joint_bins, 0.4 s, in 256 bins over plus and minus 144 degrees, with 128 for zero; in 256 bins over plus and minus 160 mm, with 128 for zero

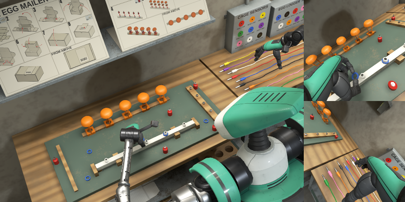R joints 117 92 -70 104 103 -80 -8, 496 -420 183, 1 1 -100, 93 38 1, 96, tips 15 -12 123, 21 106 124, 4 106 125, -13 107 122, -28 104 102. L joints 86 88 -56 124 90 -61 30, 508 269 81, -4 -22 -97, -98 20 0, 8, tips 18 -30 107, 18 -62 108, 6 -45 62, -10 -42 56, -22 -42 51. Torso joints 110. Base. Camera -400 635 1306, 63 -31 -71, -51 -86 -9

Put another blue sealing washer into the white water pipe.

128 128 128 128 128 128 128 255 128 128 128 128 128 128 128 128 128 128 128 128 128 128 128 127 128 127 128 130 131 129 0 128 128 128 128 128 128 128 128 128 128 128 128 128 128 128 128 128 128 128
